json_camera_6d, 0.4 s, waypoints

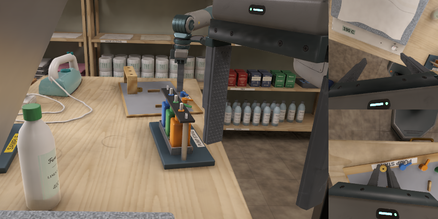R 66 -91 1329, -3 93 36, -11 36 -93, 24. L 96 52 339, -3 93 36, -51 -33 80, 128. Base. Camera 1278, 3 -93 -36
{"right": {"position": [0.066, -0.091, 1.329], "rotation": [0.994, 0.068, -0.087, -0.106, 0.359, -0.927], "gripper": 0.024}, "left": {"position": [0.096, 0.052, 0.339], "rotation": [-0.862, 0.160, -0.481, -0.506, -0.326, 0.798], "gripper": 0.128}, "base": [0.000, 0.000, 0.000]}

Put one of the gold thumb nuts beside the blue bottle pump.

{"right": {"position": [0.065, -0.112, 1.316], "rotation": [0.995, 0.061, -0.081, -0.097, 0.353, -0.931], "gripper": 0.016}, "left": {"position": [0.096, 0.052, 0.339], "rotation": [-0.862, 0.161, -0.481, -0.506, -0.327, 0.798], "gripper": 0.128}, "base": [0.000, 0.000, 0.000]}
